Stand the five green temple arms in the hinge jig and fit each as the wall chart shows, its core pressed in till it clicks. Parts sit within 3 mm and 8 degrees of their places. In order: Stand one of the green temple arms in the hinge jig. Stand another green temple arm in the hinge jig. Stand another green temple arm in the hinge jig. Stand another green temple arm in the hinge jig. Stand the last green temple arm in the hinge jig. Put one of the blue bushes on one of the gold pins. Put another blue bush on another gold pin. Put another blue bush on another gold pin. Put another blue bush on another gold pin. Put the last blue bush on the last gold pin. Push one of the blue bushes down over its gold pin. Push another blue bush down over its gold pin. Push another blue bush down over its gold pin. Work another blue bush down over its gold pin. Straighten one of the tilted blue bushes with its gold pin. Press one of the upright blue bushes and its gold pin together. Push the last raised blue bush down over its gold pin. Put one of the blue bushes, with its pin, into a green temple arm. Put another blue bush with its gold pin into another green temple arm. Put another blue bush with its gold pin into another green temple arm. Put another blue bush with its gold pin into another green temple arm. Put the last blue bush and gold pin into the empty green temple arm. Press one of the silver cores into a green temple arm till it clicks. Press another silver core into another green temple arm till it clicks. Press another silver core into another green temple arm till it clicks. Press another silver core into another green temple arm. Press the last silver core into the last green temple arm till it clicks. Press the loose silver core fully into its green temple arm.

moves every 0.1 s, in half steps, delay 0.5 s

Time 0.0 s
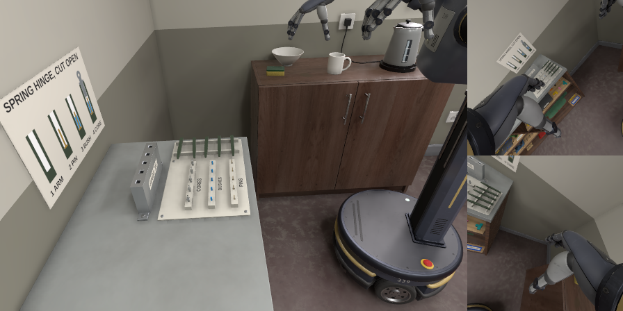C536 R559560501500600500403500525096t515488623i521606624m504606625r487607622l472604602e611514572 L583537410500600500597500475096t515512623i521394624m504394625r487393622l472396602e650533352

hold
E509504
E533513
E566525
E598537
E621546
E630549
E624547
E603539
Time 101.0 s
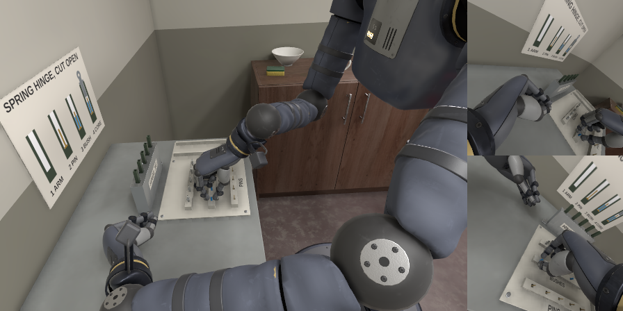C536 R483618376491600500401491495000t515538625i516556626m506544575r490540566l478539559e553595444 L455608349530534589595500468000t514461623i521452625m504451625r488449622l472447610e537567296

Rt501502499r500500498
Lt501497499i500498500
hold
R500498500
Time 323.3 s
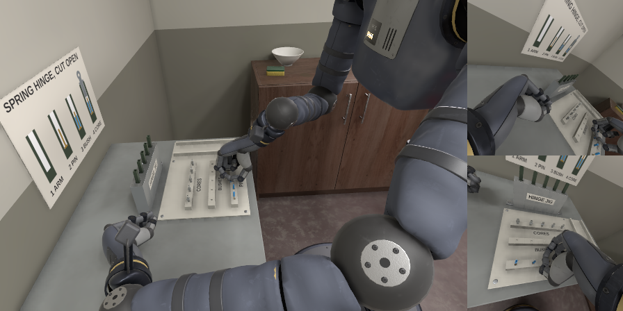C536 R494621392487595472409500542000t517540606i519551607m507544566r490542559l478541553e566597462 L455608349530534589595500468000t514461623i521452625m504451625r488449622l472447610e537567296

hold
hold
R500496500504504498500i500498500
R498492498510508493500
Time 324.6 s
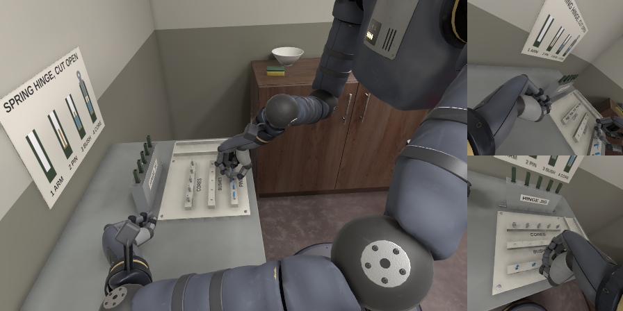C536 R495618391492598485416501555000t517540606i519551608m507543568r490541560l479540554e561597447 L455608349530534589595500468000t514461623i522452625m504451625r488449622l472447610e537567296

R502502500e496498502
R500502500e498500502
hold
hold
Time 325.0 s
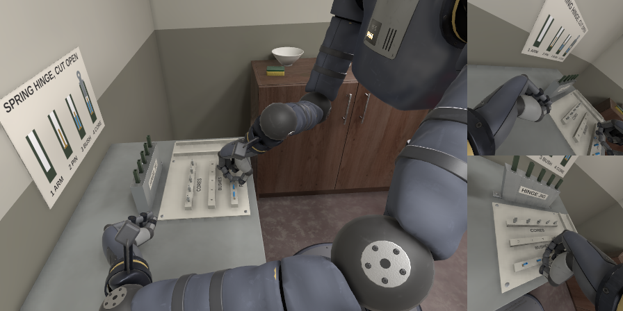C536 R497618388499600499422500563000t517540606i519551608m507543568r490541560l479540554e554594440 L455608349530534589595500468000t514461623i522452625m504451625r488449622l472447610e537567296

hold
hold
R500502502
R500504502
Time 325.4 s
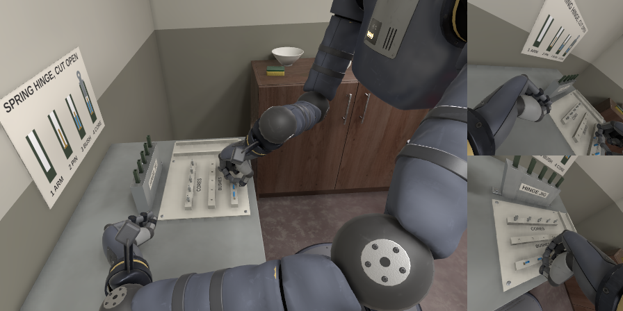C536 R497619388500600500423500563000t517540606i519551608m507543568r490541560l479540554e553594440 L455608349530534589595500468000t514461623i522452625m504451625r488449622l472447610e537567296

R500504502e492498506
R500504502e488498509
R500506502e490498509
R500508500e492498506
R500508500e494498504
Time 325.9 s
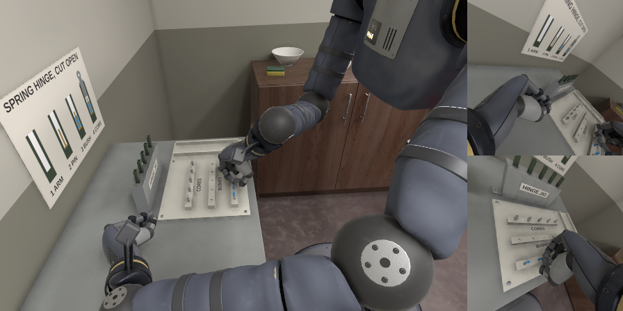C536 R497619388500600500423500563000t517540606i519551608m507543568r490541560l479540554e553594440 L455608349530534589595500468000t514461623i522452625m504451625r488449622l472447610e537567296

R502510500
R502512498
R502514498
R502514500
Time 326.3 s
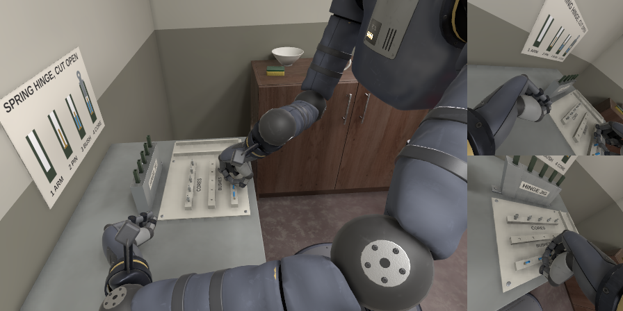C536 R497620388500600500423500563000t518540605i519552608m507543568r490541560l479540554e551594442 L455608349530534589595500468000t514461623i522452625m504451625r488449622l472447610e537567296

hold
hold
hold
hold
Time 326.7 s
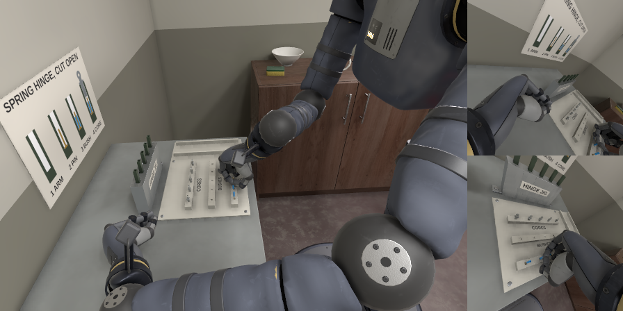C536 R497621387499600499423500564000t518541603i519553608m507543568r490541560l479540554e551594442 L455608349530534589595500468000t514461623i522452625m504451625r488449622l472447610e537567296

R502506502
R502502502
R500498500
R498496500e506502494
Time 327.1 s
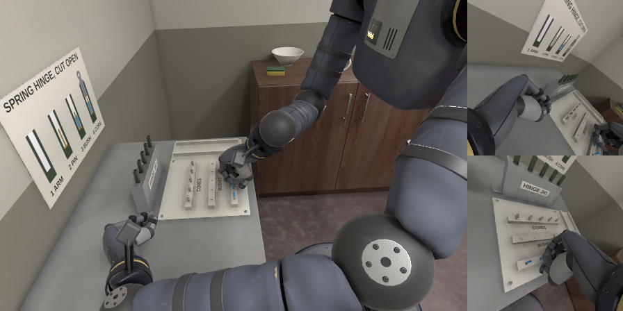C536 R497621387499600499423500564000t518541603i519553608m507543568r490541560l479540554e551594442 L455608349530534589595500468000t514461623i522452625m504451625r488449622l472447610e537567296

R500494500e512502491
R502492500e512502491
R502494500504500506500e508500494
R500498498509500512500e504500494
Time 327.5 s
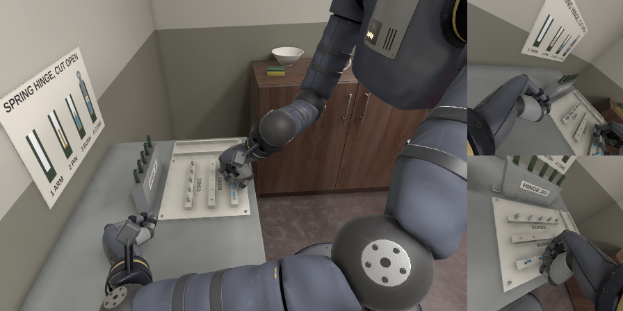C536 R497620388500600500423500563000t518540605i519552608m507543568r490541560l479540554e551594442 L455608349530534589595500468000t514461623i522452625m504451625r488449622l472447610e537567296

R500500498507500510500
hold
hold
hold
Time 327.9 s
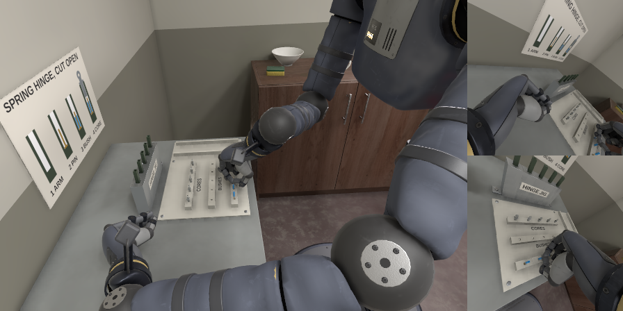C536 R497619388499600501423498563000t517540605i519552608m507543568r490541560l479540554e553594440 L455608349530534589595500468000t514461623i522452625m504451625r488449622l472447610e537567296

hold
hold
hold
R500502500
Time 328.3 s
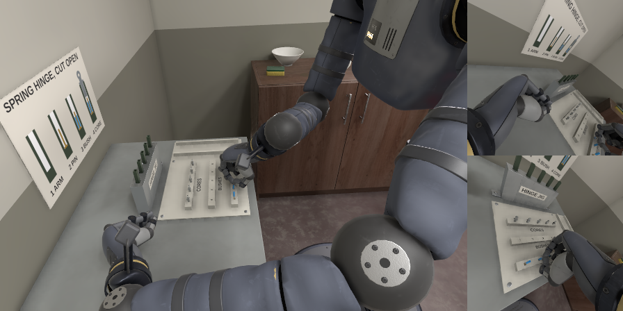C536 R497619387494600504423493563000t517540605i519552608m507543568r490541560l479540554e553594440 L455608349530534589595500468000t514461623i522452625m504451625r488449622l472447610e537567296

hold
R500502502
R500504502e494498502
R502506500e490498505
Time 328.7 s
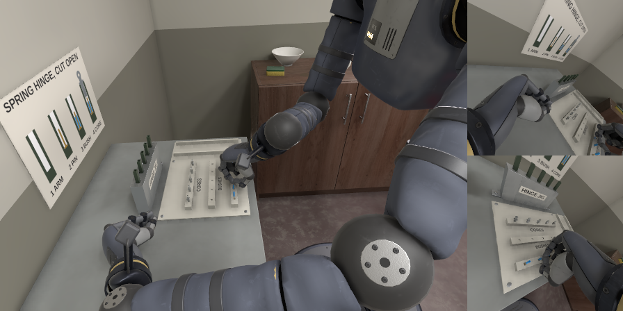C536 R497619387494600504423493563000t517540605i519552608m507543568r490541560l479540554e553594440 L455608349530534589595500468000t514461623i522452625m504451625r488449622l472447610e537567296

R502508500e490498505
R502508500e492498504
R502510500e494498504
R502512500
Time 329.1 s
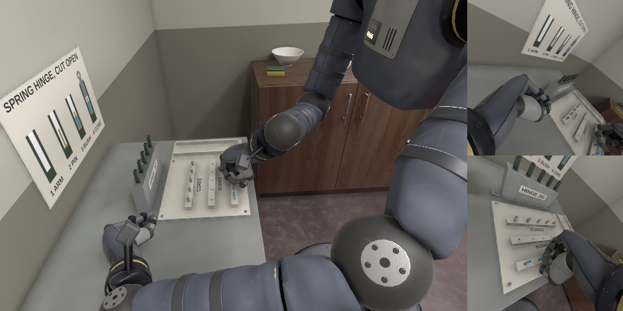C536 R497620388494600504423493563000t517540605i519552608m507543568r490541560l479540554e553594440 L455608349530534589595500468000t514461623i522452625m504451625r488449622l472447610e537567296

R502514500502500498500
hold
hold
hold
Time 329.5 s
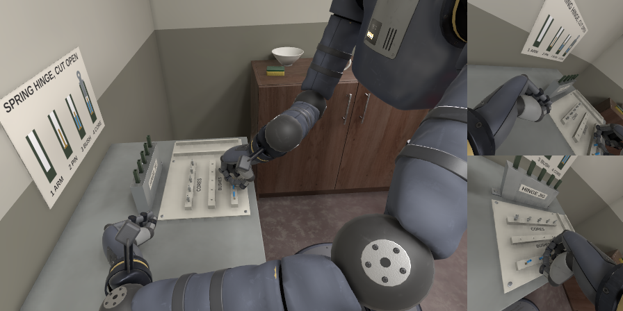C536 R497621388494600504423493563000t518541604i519552608m507543568r490541560l479540554e551594442 L455608349530534589595500468000t514461623i522452625m504451625r488449622l472447610e537567296

hold
hold
R502508500 Li500498500
R500502500
R500498500e510502493
